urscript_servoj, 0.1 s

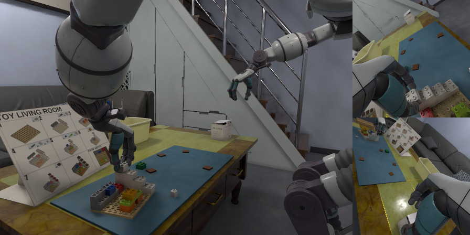R joints 80 97 -68 119 106 -34 -36, 543 -458 276, 0 0 -100, 70 71 0, 50, tips 22 23 153, 30 93 155, 6 93 154. L joints 107 67 -106 92 125 -37 -78, 652 369 100, 2 -1 -100, -26 96 -2, 27, tips 21 -34 153, 33 -82 154, 9 -81 155. Torso joints 288. Camera 105 865 369, 55 -82 -16, -83 -56 1
servoj([1.4037, 1.6890, -1.1844, 2.0708, 1.8416, -0.5986, -0.6288]) # right
rq_move(148) # right
set_thumb([0.022, 0.023, 0.153]) # right
set_index([0.030, 0.093, 0.155]) # right
set_middle([0.006, 0.093, 0.154]) # right
servoj([1.8703, 1.1701, -1.8560, 1.6127, 2.1863, -0.6472, -1.3577]) # left
rq_move(197) # left
set_thumb([0.021, -0.034, 0.153]) # left
set_index([0.033, -0.082, 0.154]) # left
set_middle([0.009, -0.081, 0.155]) # left
set_torso([0.288])

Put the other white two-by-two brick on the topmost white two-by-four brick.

rq_move(149) # right
servoj([1.8678, 1.1702, -1.8569, 1.6166, 2.1825, -0.6424, -1.3551]) # left
rq_move(228) # left
set_thumb([0.021, -0.043, 0.151]) # left
set_index([0.033, -0.079, 0.154]) # left
set_middle([0.009, -0.076, 0.153]) # left
